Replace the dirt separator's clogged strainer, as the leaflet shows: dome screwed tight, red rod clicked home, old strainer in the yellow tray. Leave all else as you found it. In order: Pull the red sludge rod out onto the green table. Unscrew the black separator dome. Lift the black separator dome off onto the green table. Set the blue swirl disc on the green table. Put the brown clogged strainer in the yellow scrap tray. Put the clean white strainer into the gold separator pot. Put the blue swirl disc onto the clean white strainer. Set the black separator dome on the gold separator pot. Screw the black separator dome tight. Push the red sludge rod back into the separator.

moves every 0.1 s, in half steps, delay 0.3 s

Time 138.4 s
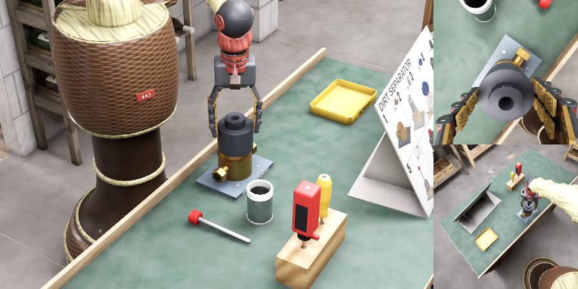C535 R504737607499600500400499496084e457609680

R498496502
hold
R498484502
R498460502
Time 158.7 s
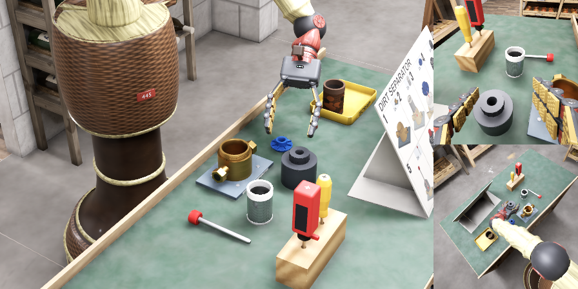C535 R535740604474554420405499531088e485633701

R464498419496528500500
R473496443496520500500
R485492474
R492492494498502498500
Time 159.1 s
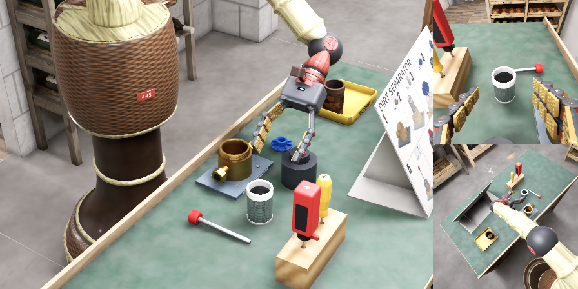C535 R526740582453554431417499556089e489646685

R496494502
hold
R498500498
R492512490
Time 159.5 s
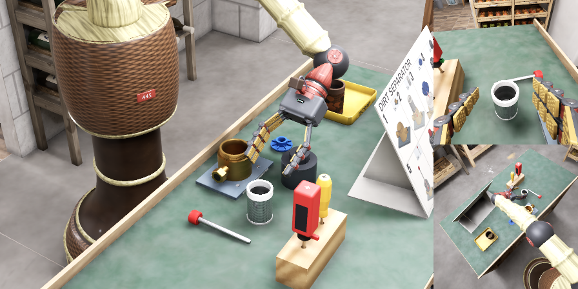C535 R523740574446554435423500563089e490651680

R484526482500500500482
R478534478
R479530476
R480524482
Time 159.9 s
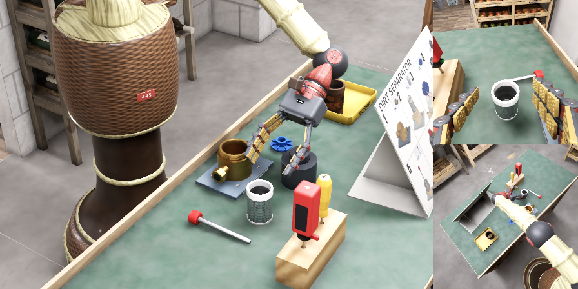C535 R523741573447554435422500563088e490652679

R484516488
R490506496
R494500500
hold
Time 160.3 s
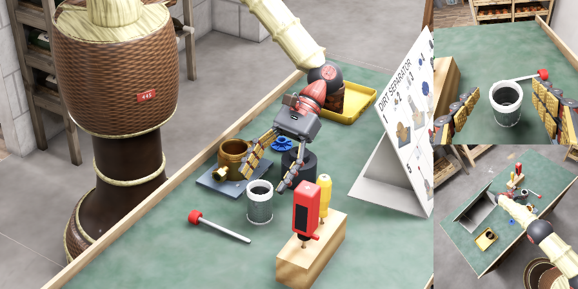C535 R519748568446554435423500563084e489658676

R498496502500500500472
hold
hold
R496496500
